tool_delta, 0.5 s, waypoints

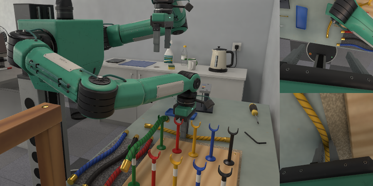R 175 433 867, 0 100 0, -48 0 -88, 14. L 85 111 944, 0 100 0, -41 0 -91, 110. Camera 448, 0 30 95, 100 -1 0

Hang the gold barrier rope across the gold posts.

R500500475500500500486 L465483500500500500500
